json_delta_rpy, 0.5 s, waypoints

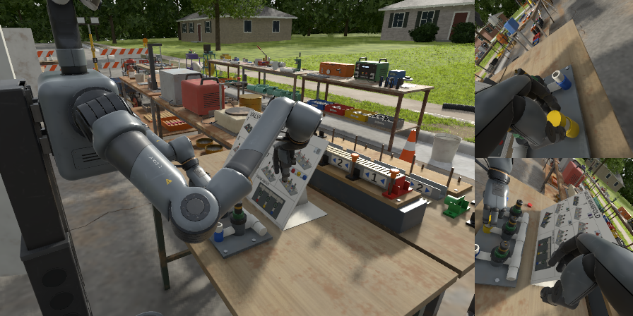R 524 -299 277, 0 0 -100, 42 91 0, 37, tips 16 20 123, 26 74 124, 6 74 125, -13 40 66. L 367 -45 90, 2 -1 -100, -31 95 -1, 26, tips 16 -24 123, 25 -66 125, 6 -68 124, -13 -42 56. Base. Camera -14 -903 665, 49 78 -39, 85 -53 0

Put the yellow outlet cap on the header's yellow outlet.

{"right": {"position": {"x": 0.3, "y": 0.0, "z": -0.1}, "thumb": {"thumb_x": -0.8, "thumb_y": -0.1, "thumb_z": -0.1}, "index": {"index_x": 0.0, "index_y": 0.4, "index_z": 0.8}, "middle": {"middle_x": 0.0, "middle_y": -0.1, "middle_z": 0.0}, "ring": {"ring_x": -0.1, "ring_y": 0.3, "ring_z": -0.1}}, "left": {"position": {"x": 0.4, "y": -0.2, "z": -16.7}, "rotation": {"roll": -0.2, "pitch": -0.1, "yaw": 0.0}, "grip": 0.11, "thumb": {"thumb_x": 3.0, "thumb_y": -17.0, "thumb_z": -4.0}, "index": {"index_x": -1.0, "index_y": 9.6, "index_z": -2.7}, "middle": {"middle_x": 0.0, "middle_y": 7.8, "middle_z": -2.7}, "ring": {"ring_x": 0.0, "ring_y": -1.0, "ring_z": 0.0}}, "base": {"forward": 0.1, "left": 0.0, "turn_left": 0.0}}
